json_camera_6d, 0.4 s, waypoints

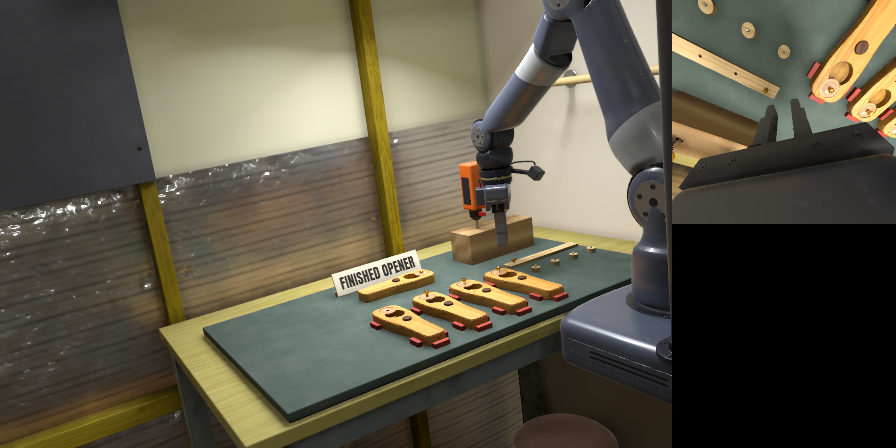R 355 30 1299, 15 97 20, -30 24 -92, 22. Base. Camera 437, -15 -97 -20
{"arm": {"position": [0.355, 0.030, 1.299], "rotation": [0.942, -0.077, -0.326, -0.300, 0.238, -0.924], "gripper": 0.022}, "base": [0.000, 0.000, 0.000]}

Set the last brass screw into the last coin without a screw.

{"arm": {"position": [0.383, 0.040, 1.322], "rotation": [0.942, -0.081, -0.327, -0.299, 0.243, -0.923], "gripper": 0.022}, "base": [0.000, 0.000, 0.000]}
